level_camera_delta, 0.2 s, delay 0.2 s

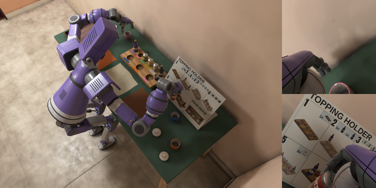R 202 1195 737, 0 100 -1, 85 0 52, 33, tips 15 22 124, 24 70 125, 6 70 125, -10 43 56. L -132 1269 1420, 0 100 0, -80 0 -61, 85, tips 15 3 124, 24 -97 126, 7 -97 125, -10 -40 66. Base. Camera 1367, -1 85 52, 100 1 0

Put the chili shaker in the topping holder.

R457502561501491500485t502521495i499489498m500490497r500500500 L500500500500500500501t500499500i500500500m500500500r500500499 B500500500
